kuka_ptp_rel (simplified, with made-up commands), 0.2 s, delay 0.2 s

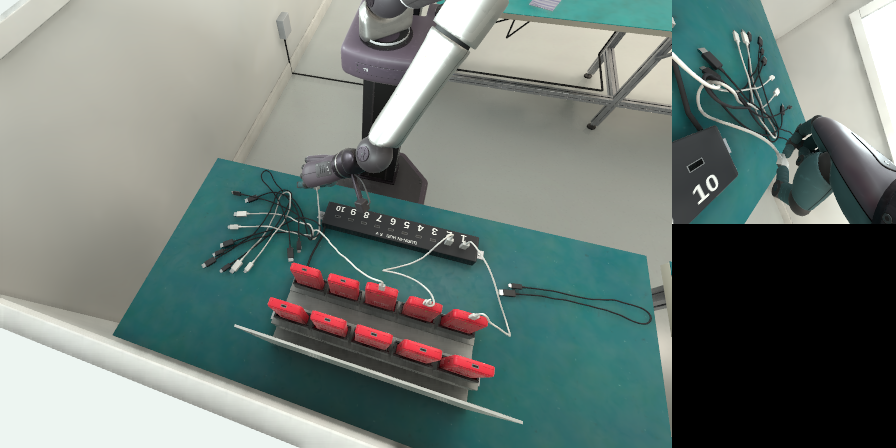R joints -41 61 -38 108 -24 35 96, 444 -88 68, -32 -26 -91, 41 -91 12, 4, tips 17 32 107, 18 59 109, 7 45 63, -10 43 57, -22 42 52. Torso joints 746. Base. Camera 865 135 754, -42 -18 -89, -29 96 -6

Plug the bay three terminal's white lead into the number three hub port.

PTP_REL {A1 -2.59, A2 -0.97, A3 -2.15, A4 1.64, A5 1.80, A6 -4.42, A7 4.54}
GRIP(0.0)
